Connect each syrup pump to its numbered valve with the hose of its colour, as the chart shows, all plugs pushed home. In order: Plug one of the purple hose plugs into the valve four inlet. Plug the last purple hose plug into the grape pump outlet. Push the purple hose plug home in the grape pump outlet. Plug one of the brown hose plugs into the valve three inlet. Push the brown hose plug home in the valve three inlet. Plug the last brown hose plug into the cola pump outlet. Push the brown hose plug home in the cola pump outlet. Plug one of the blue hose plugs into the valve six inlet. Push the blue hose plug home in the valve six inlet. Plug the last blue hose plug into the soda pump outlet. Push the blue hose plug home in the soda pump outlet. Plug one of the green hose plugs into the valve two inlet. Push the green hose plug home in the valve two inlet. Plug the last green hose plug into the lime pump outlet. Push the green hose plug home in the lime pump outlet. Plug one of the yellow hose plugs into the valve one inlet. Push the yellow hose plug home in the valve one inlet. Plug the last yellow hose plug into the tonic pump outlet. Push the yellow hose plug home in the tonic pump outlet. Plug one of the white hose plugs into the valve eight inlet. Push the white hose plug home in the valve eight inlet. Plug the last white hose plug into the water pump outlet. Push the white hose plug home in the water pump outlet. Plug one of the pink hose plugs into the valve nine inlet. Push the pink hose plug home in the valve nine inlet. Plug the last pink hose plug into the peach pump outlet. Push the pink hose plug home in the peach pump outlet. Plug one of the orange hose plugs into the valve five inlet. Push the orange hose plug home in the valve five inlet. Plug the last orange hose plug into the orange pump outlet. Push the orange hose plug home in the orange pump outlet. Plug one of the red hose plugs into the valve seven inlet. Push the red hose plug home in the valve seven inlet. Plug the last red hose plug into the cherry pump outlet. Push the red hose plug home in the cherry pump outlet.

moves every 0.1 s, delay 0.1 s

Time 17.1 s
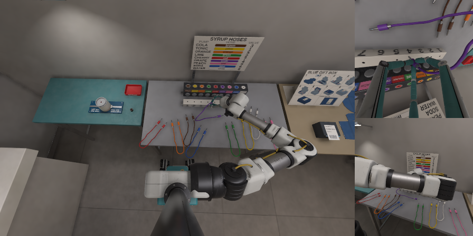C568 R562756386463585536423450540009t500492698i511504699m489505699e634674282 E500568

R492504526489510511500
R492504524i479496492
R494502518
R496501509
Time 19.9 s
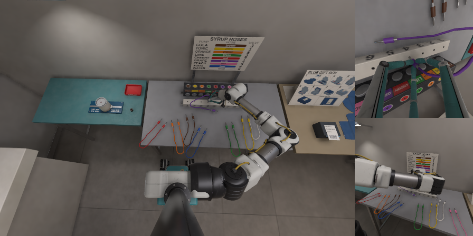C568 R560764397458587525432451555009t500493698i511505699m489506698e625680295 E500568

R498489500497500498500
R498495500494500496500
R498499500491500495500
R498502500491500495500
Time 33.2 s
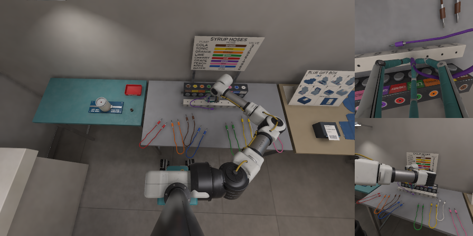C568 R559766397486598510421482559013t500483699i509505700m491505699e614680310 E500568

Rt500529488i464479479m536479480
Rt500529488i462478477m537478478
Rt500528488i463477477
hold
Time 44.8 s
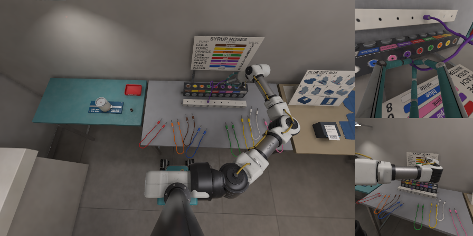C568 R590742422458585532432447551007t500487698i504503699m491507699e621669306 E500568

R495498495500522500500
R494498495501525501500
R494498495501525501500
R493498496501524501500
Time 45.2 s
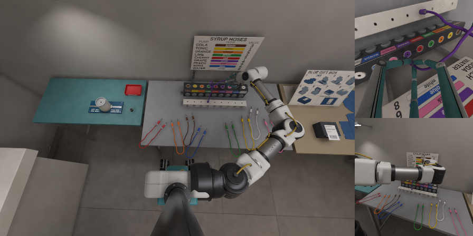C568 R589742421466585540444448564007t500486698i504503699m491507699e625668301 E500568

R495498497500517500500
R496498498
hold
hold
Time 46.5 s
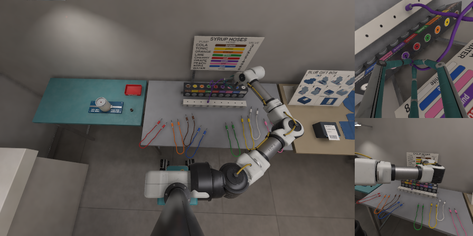C568 R588743423467586539465450579007t500486698i504503699m491507699e623668303 E500568

R499505499
hold
hold
hold
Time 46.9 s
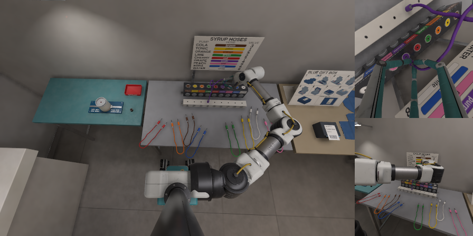C568 R588745423466586538465451580007t500486698i504503698m491507699e622669304 E500568

hold
R499499498t500512497i486492494m514490494
R499500497t500512496i486491493m515490493
R499503497
R499506497t500513496i485491493
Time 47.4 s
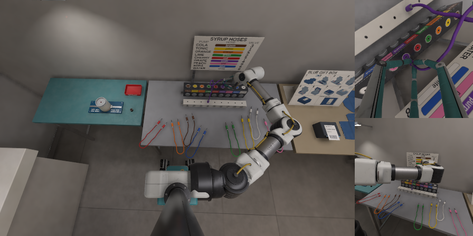C568 R588745423466586539465450580007t500487698i504503698m491507699e623669304 E500568

R499509498
R499511498t500514495i483489492m517488492
R499510498t500515494i481488490m520486490
Rt500517494i479486489m522485489
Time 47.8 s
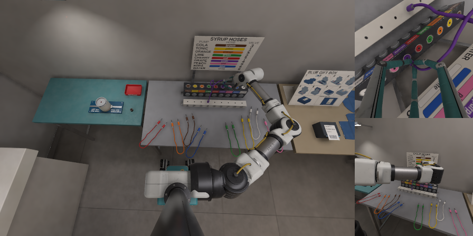C568 R588747423466586539465450579007t500488698i504504698m492508699e623670304 E500568

hold
hold
hold
R499500498
R499497498
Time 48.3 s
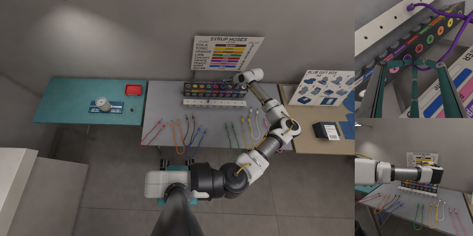C568 R588747424466586539465450579006t500488698i504504698m492508699e623670304 E500568

R499496498
hold
Rt500514495i482489491m518487491
R499497499t500511496i486491493m515489493
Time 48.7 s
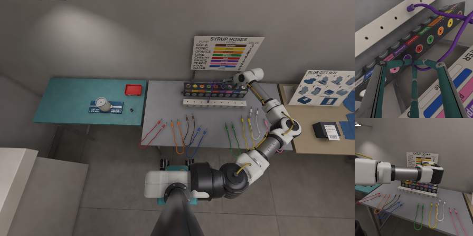C568 R588747423466586538465451580006t500488698i504503698m492507699e623670304 E500568

hold
hold
R498497498t500510497i488492494m512490494
R497498498499500499500t500502499i499499498m503496498
R497498499496500495500t500494500i511506500m493502500
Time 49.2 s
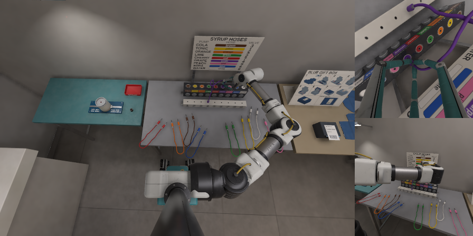C568 R588747423466586538465451580007t500487698i504503698m492507699e622670304 E500568

R496498501491499490500t500491501i515508501m489504501
R496499503488499486500t500491502i515508502m488504501
R495499504486499484500t500496501i510506501m494503501
R495499504486499483500i506504501m499501500
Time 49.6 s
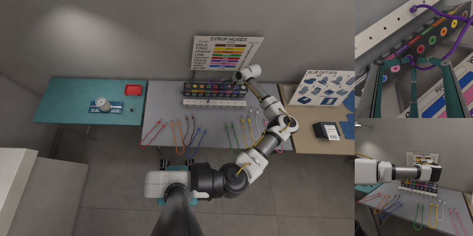C568 R587747423473591531461460583030t500478699i518510699m482510699e618669309 E500568

R496498503487499484500
R497498502490499488500
Ri500501500
Ri499500500
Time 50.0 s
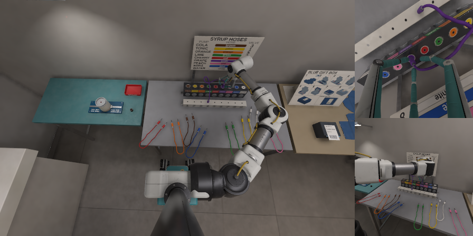C568 R588748423489598517454480587036t500477700i523513700m480512699e609666319 E500568

Ri498500500
Ri498499500
Ri498499500
hold
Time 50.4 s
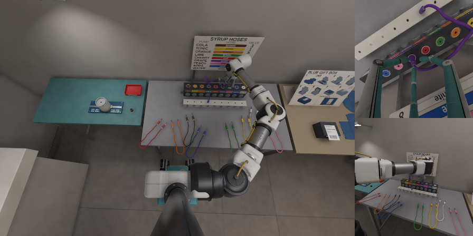C568 R588748423492599515454483587033t500477700i520512700m480512699e607666321 E500568

hold
Rt500502500i498499500m502499500
Rt500505500i495497500m504498500
Rt500505500m504498500
Rt500505500i495497500m504498500
Rt500505500i495497500m504497500
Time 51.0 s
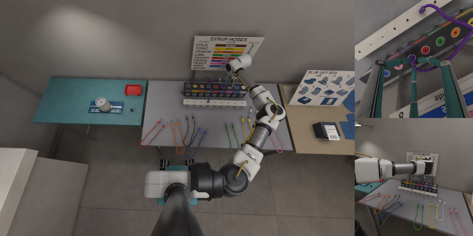C568 R588748423492599515454483587022t500483700i515509700m485509699e607666321 E500568

Rt500505500i495497500m504497500
Rt500505500i495497500m504497500
Rt500501500i495497500m504498500
Rt500502499i498499499m501499499
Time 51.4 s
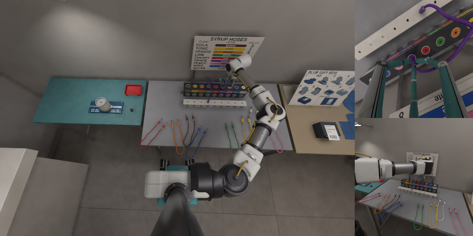C568 R588748423492599515454483587012t500487700i510505700m488507699e607666321 E500568

Rt500507498i492496497m507496498
Rt500511496i487493494m512493495
Rt500513495i484491493m515491494
Rt500512496
Ri485492494
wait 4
Rt500514495i482490492m518490492
Rt500522491i472484486m527484486
Rt500526489i467482483m532481483
hold
R498501499
R499504499
R499507499
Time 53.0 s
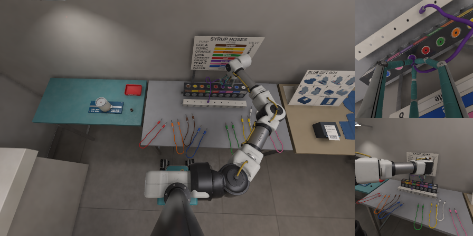C568 R588748423492599515454483587009t500490698i509504699m490507699e607666321 E500568

R499509499
R498509499
hold
hold
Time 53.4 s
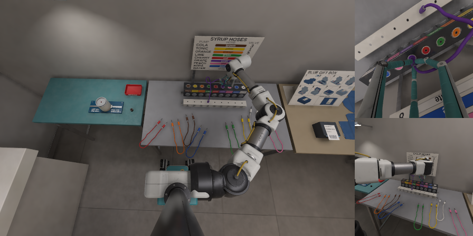C568 R588749424492598516454482587009t500491698i509504699m490507699e607667322 E500568

R499508499
R500508498
hold
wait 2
R500508497
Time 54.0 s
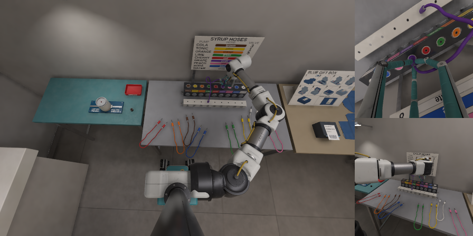C568 R589749425492598516454482587009t500491698i509504699m490508699e608667322 E500568

hold
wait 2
R500502498
R500497498
R500497498
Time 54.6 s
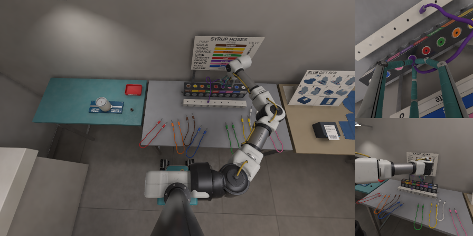C568 R589749424491598516454482587009t500491698i509505699m490508699e608667322 E500568

hold
R499497497
hold
hold
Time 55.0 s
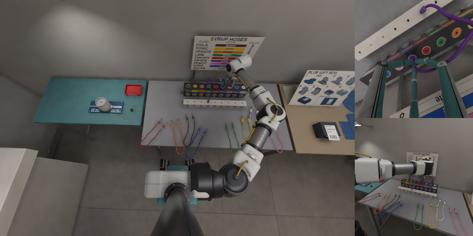C568 R588749423491598515454483587009t500491698i509504699m490508699e608667320 E500568

hold
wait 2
R498498498t500516494i477488489m523485489
R498497498t500501499i495498497m506495497
Rt500490501i507505500m494502500
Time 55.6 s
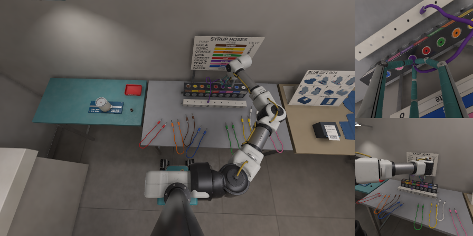C568 R588749423492598515454483587009t500490698i509504699m490508699e608666320 E500568

R498500500t500489501i509506500m492503500
R498503501t500490502i509506501m492503501
Rt500497501i506505501m496502501
Ri504503500m499500500
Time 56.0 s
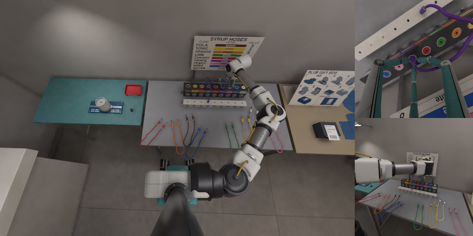C568 R588749423492599515454483587028t500479699i517509699m482510699e608667321 E500568

Rt500501500i502502500m501500500
hold
Rt500501500i500501500m501500500
hold
R498497497503500498500t500501500m501499500
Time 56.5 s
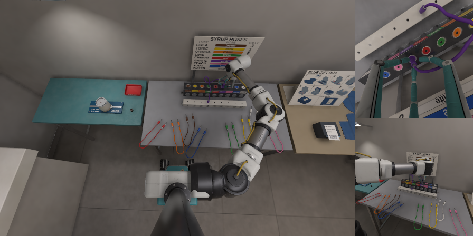C568 R588750423492599515454483587030t500479700i520512699m482511700e607667321 E500568

R497495494509500494500t500507498i493496498m508495498e518497484
R496494493511500493500t500501500i499499500m501499500
Ri498499500
R497497496i501500502
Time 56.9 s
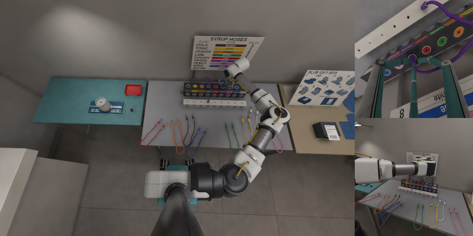C568 R588748423497597523452478585023t500483699i517510699m486508699e612666317 E500568

hold
hold
hold
Ri500500499
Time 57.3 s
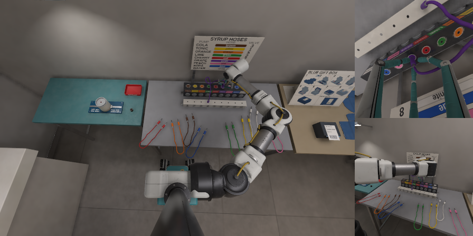C568 R587748422498597525452477585025t500481700i517509700m484509700e613666316 E500568

hold
hold
Rt500506500i496498500m504497500
hold
Rt500506500i496498500m505498500
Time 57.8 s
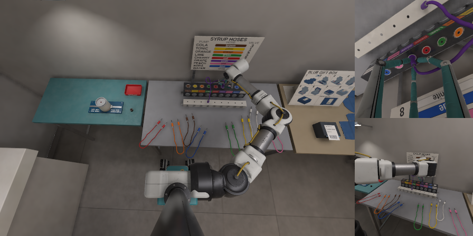C568 R588748422498597525452477585018t500486700i514508699m486508700e613666316 E500568

Rt500506500i496498500m500500499
Rt500506500i496498500m500500499
Rt500501499i496498500
Ri496498500
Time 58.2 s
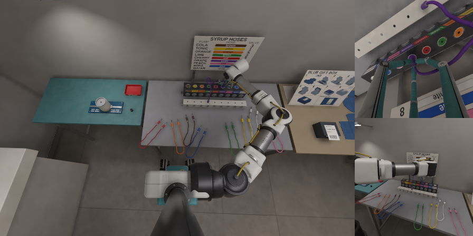C568 R588748422498597525452477585014t500489700i510505700m485509700e613666316 E500568

Ri499500500m500499500
Rt500507499i495498498m505497498
Rt500511497i490495495m510494496
Ri491495496
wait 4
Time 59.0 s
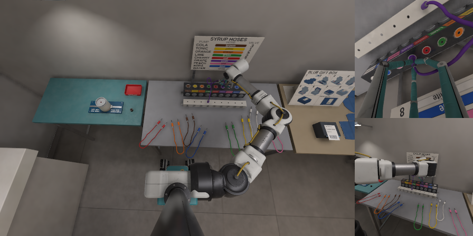C568 R588748422498597525452477585011t500491699i508505699m486509699e613666316 E500568

hold
Rt500513495i486492494m515491494
Rt500518493i479488490m522487491
Rt500519492m523486490
Rt500520492i477487489m524485489
R498500499i476487488m525485489
R498503499t500522491i473485486m528483487
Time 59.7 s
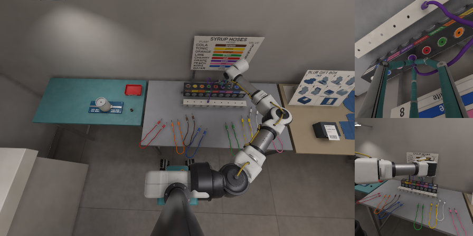C568 R588749422498597525452477585009t500492699i507504699m487509699e613666316 E500568

R498506499t500525489i470483484m531481485
R499509499
hold
hold
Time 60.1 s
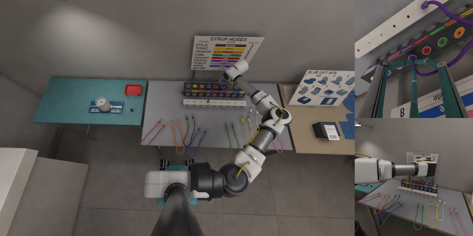C568 R588749423498597525452477585008t500493698i507504698m487509699e613667317 E500568

hold
R499508500
hold
hold
R500508499
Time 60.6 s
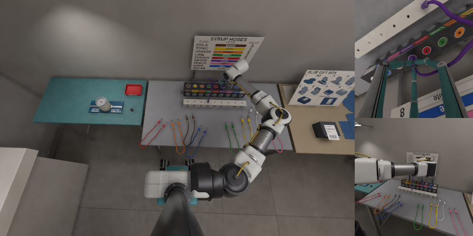C568 R588749424498597526452476585008t500494698i507504698m487509699e614667317 E500568

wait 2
R500502499
R500497499
R500497499
hold
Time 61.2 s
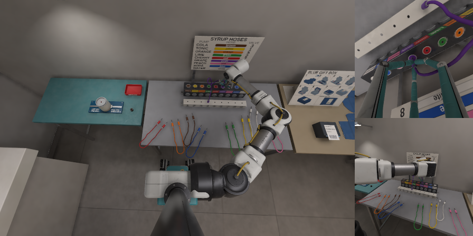C568 R588749423498597525452477585008t500493698i507504698m487509699e614667316 E500568

hold
R498498498t500523490i471483484
Rt500515494i480488490m523485490
R498497498t500499499i497498498m508494497
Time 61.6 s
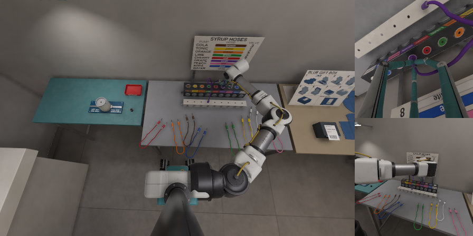C568 R588749422498597525452477585008t500493698i507504698m487509699e613666315 E500568

R498497499500500500500t500488501i509505501m497500500
R500499502495500503500t500487501i510507501m495502500
R501502505490500506500t500489502i510508502m495502501
R500502505490500506500t500497501i507505501
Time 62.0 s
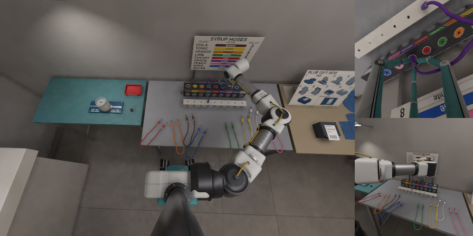C568 R588749423495598521453480586028t500479699i517510699m482510699e611666318 E500568

Ri504503500m499500500
Rm501500500
R499498498
Ri500501500
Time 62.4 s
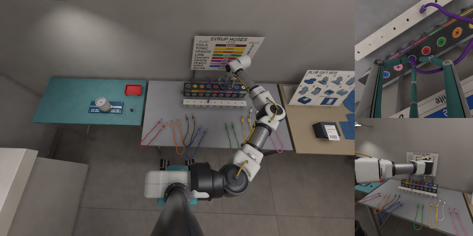C568 R588750423492598515453483587031t500479700i521512699m482511700e607666321 E500568

Ri499500500
hold
Ri498499500
hold
Rt500503500i498499500m503498500
R499499499t500505500i496498500m505497500
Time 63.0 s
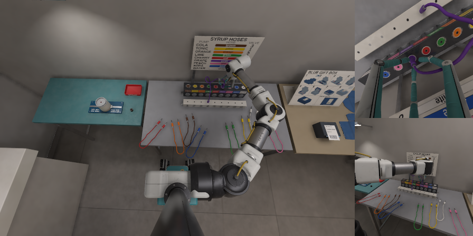C568 R588750423492599515453483587029t500479700i519511699m483510700e607666321 E500568

R500499500t500505500i496498500
Rt500505500i496498500m505497500
Rt500505500i496498500m505497500
Rt500501500i496498500m505497500
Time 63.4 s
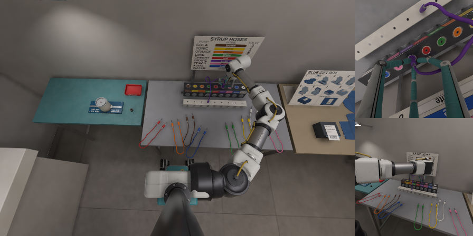C568 R588750424492599515453483587018t500485700i515509699m488507700e607666321 E500568

Ri496497500m501499500
Ri496497500
Ri495497500
Rt500513495i486492494m516491493
